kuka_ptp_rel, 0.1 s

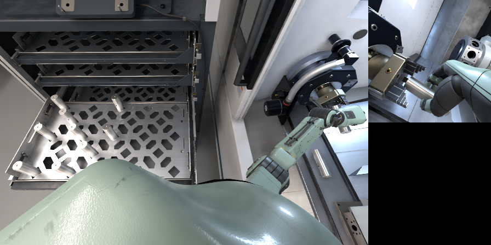R joints 6 40 58 -40 -39 58, 918 -158 151, 52 -15 -84, 62 -61 49, 32, tips 22 30 149, 31 81 150, 8 80 149, -13 51 68. Torso joints 658. Base. Head 45 57. Camera 83 49 811, 38 38 -84, 71 -71 0

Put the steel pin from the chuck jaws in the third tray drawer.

PTP_REL {A1 0.75, A2 -1.77, A3 2.99, A4 1.58, A5 -0.26, A6 -2.10}
GRIP(17.0)
